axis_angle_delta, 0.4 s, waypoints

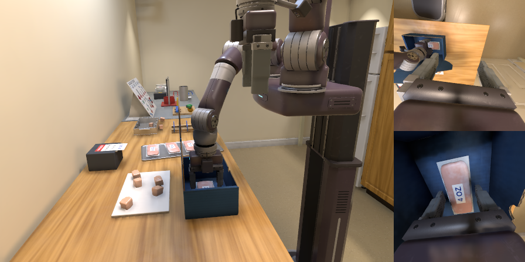R 346 243 22, 0 1 -100, -99 -11 0, 72. L 247 439 367, 0 0 -100, 0 100 0, 94. Base. Camera 341 926 423, 4 -96 -29, -100 -3 -4

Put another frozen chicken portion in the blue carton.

right position: -0.1 0.0 2.4
left position: 0.0 0.0 0.0
